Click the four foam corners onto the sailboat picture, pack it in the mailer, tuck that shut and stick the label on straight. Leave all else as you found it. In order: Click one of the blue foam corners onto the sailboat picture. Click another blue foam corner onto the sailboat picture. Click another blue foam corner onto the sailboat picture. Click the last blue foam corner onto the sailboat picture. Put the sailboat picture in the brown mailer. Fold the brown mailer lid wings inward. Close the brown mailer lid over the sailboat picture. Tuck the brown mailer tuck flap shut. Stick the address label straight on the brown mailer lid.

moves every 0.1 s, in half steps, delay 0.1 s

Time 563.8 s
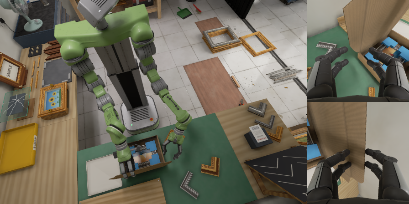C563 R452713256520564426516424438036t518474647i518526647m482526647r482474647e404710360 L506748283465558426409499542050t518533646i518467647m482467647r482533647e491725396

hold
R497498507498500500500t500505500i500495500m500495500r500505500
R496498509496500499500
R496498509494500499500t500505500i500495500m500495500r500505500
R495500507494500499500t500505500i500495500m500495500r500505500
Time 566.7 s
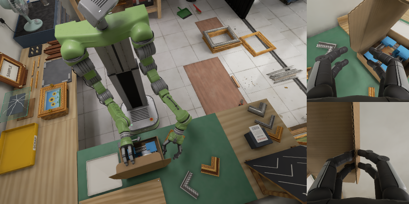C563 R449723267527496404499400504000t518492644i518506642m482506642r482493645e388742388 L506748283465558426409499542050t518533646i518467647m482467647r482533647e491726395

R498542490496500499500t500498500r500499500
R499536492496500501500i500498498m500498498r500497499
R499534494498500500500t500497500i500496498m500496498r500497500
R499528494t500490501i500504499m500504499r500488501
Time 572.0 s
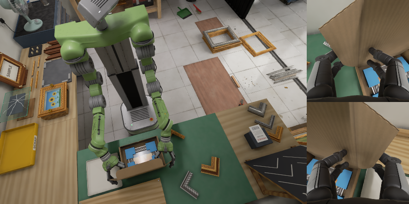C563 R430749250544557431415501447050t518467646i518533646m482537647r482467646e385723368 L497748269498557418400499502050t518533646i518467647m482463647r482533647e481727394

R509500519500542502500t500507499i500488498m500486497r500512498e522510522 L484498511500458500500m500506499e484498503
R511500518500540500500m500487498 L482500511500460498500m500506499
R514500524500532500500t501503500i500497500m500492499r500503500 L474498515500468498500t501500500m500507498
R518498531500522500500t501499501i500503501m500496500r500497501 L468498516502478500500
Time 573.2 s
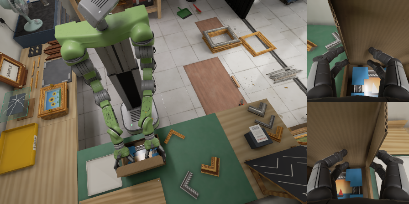C563 R438748260522556420404500474056t518467646i518539647m482537647r482468647e390726378 L485748274523556421404500472057t518533646i518460647m482468646r482533647e471729399

Ri500490499m500492499 Li500513498
Ri500489499 Li500514498m500504499
Ri500489499m500492499 Li500515497m500503499
Ri500488499 Li500516497m500502500
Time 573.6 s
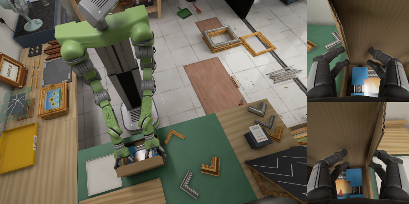C563 R438748260522556420404500474055t518467646i518538647m482534647r482467647e390726378 L485748274523556421404500472056t518533646i518461647m482470646r482533647e471729399

Ri500487499 Li500517497m500501500
Ri500487499 Li500517497m500500501
Ri500487499 Li500518497m500499500
Ri500486498m500496499 Li500519497m500499500
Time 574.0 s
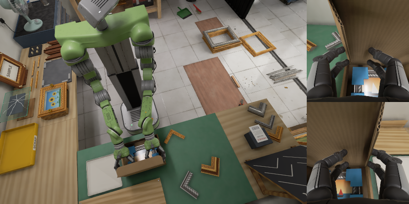C563 R438748260522556420404500474053t518467646i518536647m482531647r482467647e390726378 L485748274523556421404500472055t518533646i518462647m482470646r482533647e471729399

Rm500497499 Li500520496m500498500
Ri500486498m500498499 L494498501i500520496m500497500
Ri500485497 Li500521496
Rm500499499 Li500521496
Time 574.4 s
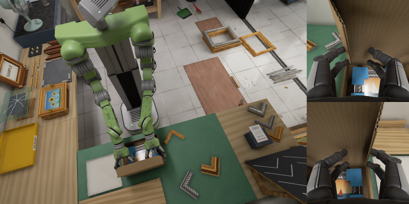C563 R438748260522556420404500474052t518467646i518536647m482530646r482467647e390726378 L485748274523556421404500472054t518533646i518463647m482469646r482533647e471729399

Ri500484497 Li500521496
Rm500501500 Li500521495
Ri500484497
Rm500502501
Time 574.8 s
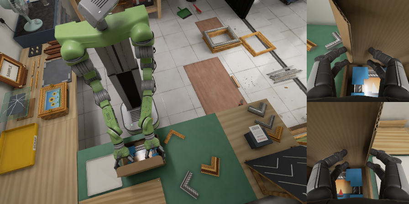C563 R438748260522556420403500474052t518467646i518535647m482530646r482467647e390726378 L485748274523556421404500472050t518533646i518467647m482467646r482533647e471729399

Ri500483496m500502501
Li500514497
Li500510498
Ri500486497 Li500507499
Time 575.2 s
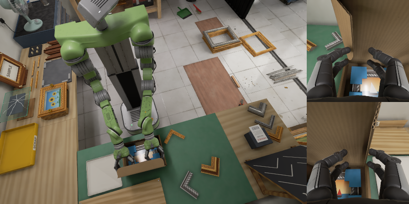C563 R438748260522556420404500474049t518467646i518532646m482532647r482467647e390726378 L484748274523556420404500472041t518533646i518476645m482467646r482533647e471729399

Li500503500
Ri500491498 Li500501500
Ri500495499 Li500494502
Ri500499500 Li500489502
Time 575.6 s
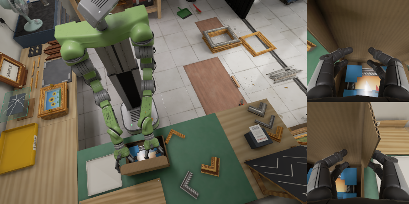C563 R439748260522557421404500473039t518467646i518523645m482532647r482467647e390726378 L484748274523556420404500472036t518533646i518480644m482467646r482533647e471729399

Ri500502501 Li500489502
Ri500504501 Li500492501
Ri500505501
Ri500507501
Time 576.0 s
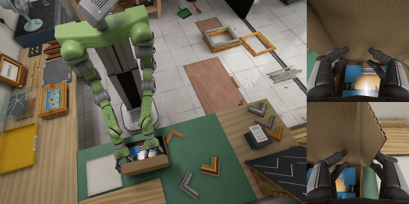C563 R439748261522557421404500473041t518467646i518524645m482533647r482467647e390726378 L484748274523556421404500473047t518533646i518469647m482467646r482533647e471729399

R497500505498498500500i500507501 L501498508500502500500
R491498516496492503500 L506498531500508498500i500499500
R483494528495486505500 L512496555497516494500
R477488531494478509500 L524492563497520492500
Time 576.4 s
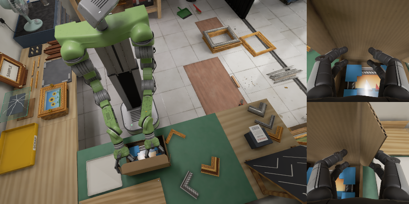C563 R438748261524556421404499471048t518467646i518532646m482533647r482467647e389726380 L485748276521556420403500475049t518533646i518468647m482467646r482533647e472729402

R474484525494470513500 L539490558499524492500
R473484517495466517500 L556490541502528489500
R473482509495464517500 L569490520504532487500
R474482501495464517500 L571488501505538485500
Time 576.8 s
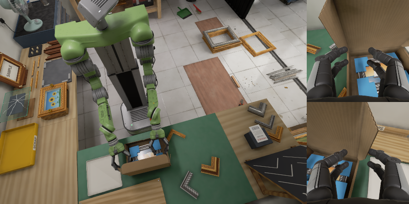C563 R433746267534555424413489452049t518467646i518533647m482533647r482467647e384727385 L492746288510555417400506493049t518533646i518467647m482467646r482533647e475731413

R471480495493464519500 L567484488505542483500
R466478492491464520500 L560478485502544479500
R463476488491464520500 L555474490500544478500
R463476484489466520500 L552470495500542476500
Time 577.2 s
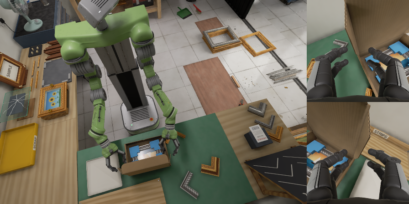C563 R427742266546557432431475432049t518467646i518533647m482533647r482467647e382725382 L506743286492557418404519522050t518533646i518467647m482467646r482533647e482728406

R464474480489466518500 L550470497497542474500
R471476473489466518500 L548470493497542474500
R479476465489466518500 L544472486497540474500
R493480459488468514500 L533472468496538476500
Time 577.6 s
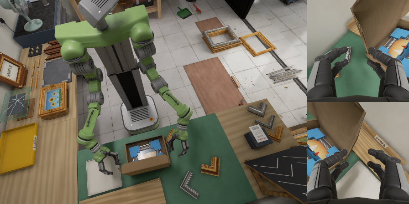C563 R420737262554559440455461420049t518467646i518533647m482533647r482467647e379722373 L517738284477559422421536550050t518533646i518467647m482467646r482533647e493723396

R502480455490472512500 L520476452494534481500
R512484463491478508500 L505480450495528485500
R520488474493480505500 L491486461496522489500
R524492488496478503500 L477490476497516494500
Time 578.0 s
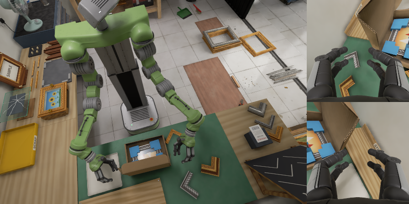C563 R421733253561560448476452416049t518467646i518533647m482533647r482467647e379716360 L522733275467560427442548566050t518533646i518467647m482467646r482533647e502714384

R524492496498474502500 L469494485498514498500
R525498502500470502500 L466498490500520500500
R525498504500466500500 L468498492500530500500
R525498504500462500500 L470498491500540498500
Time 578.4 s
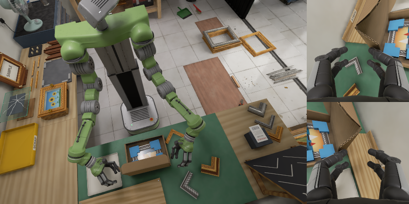C563 R426732251568561460494450414049t518468646i518533647m482533647r482467647e379711351 L516732271459560432453550573049t518533646i518467647m482467646r482533647e503710379

R527500501500460500500 L472498489500548498500
R527500503500460500500t500499501 L472498489500550500500t501502501
R523498504500464500500 L474498492500544500500
R513496504500478500500 L482496499500526500500
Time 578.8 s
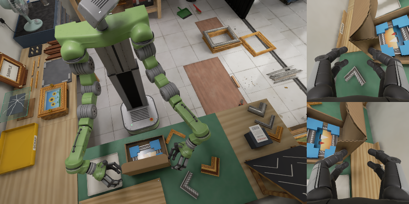C563 R432732251577561481519450416049t518468646i518533647m482533647r482467647e380703340 L510732268439561449480551584048t518532646i518467647m482467646r482533647e509698368

Rt501498500
Lt500501500
hold
hold
